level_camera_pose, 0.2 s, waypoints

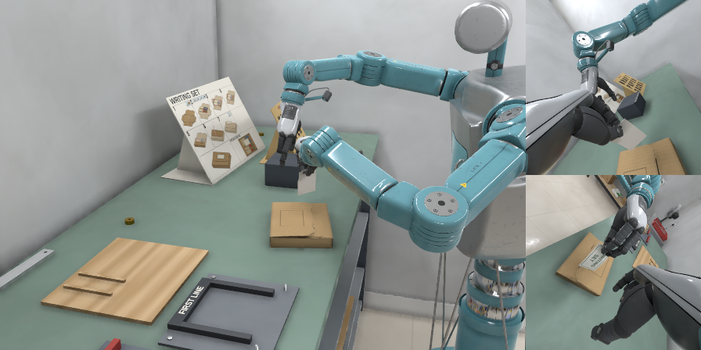R 63 431 1316, -7 97 24, -32 20 -92, 49, tips 15 3 124, 15 91 126, 6 44 74. L 110 436 1202, 0 88 48, 28 46 -84, 0, tips 15 -43 124, 21 -54 125, 5 -54 125. Base. Camera 583, 0 35 94, 100 1 0
R516608579493597524468520408049t500500500i500500500m500500500 L527609551500588548528546416000t500500500i500500500m500500500 B500500500

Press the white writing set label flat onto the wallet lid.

R518611579493597524468520408049 L524612545502580561522559422000t500492497i500506498m500504498
